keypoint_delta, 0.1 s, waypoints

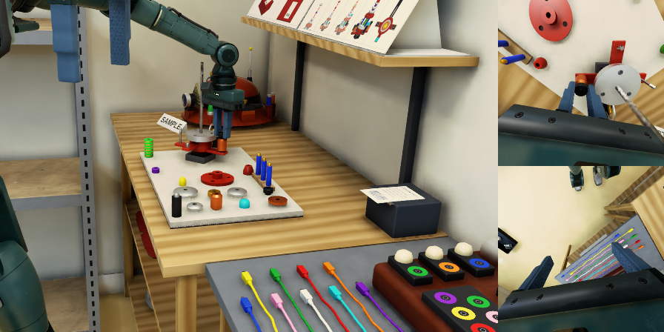R -159 97 614, 0 100 0, 20 0 98, 110. L -54 408 1475, 0 100 0, -75 0 66, 22. Base. Camera 1273, 1 32 95, 100 -4 0

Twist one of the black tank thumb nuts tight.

L500500500507500495492500507 B500500500
